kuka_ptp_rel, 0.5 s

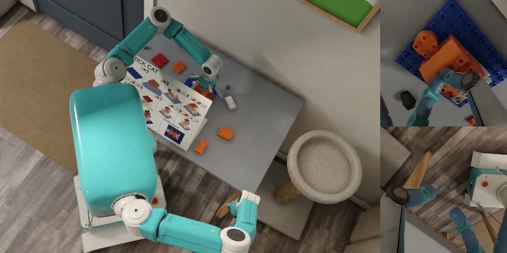R joints 100 56 -123 100 102 -46 -85, 459 -282 64, 0 0 -100, -75 66 0, 26, tips 0 -20 123, 96 0 109, 0 20 123, -95 0 110. L joints 69 63 -79 98 -95 72 -90, 474 307 70, 0 0 -100, -76 -65 0, 0, tips 0 3 123, 95 0 109, 0 -7 123, -94 0 111. Torso joints 389. Base. Camera 13 -507 1732, 19 35 -92, 97 -23 11

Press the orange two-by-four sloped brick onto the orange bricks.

R: GRIP(26.6)
L: PTP_REL {A1 -0.16, A2 0.24, A3 -0.02, A4 0.18, A5 -0.06, A6 -0.13, A7 -0.07}
L: GRIP(0.2)
L: SET_index({index_x -5.6, index_y 0.0, index_z 4.5})
L: SET_middle({middle_x 0.0, middle_y 0.1, middle_z -0.2})
L: SET_ring({ring_x 2.8, ring_y 0.0, ring_z 2.6})
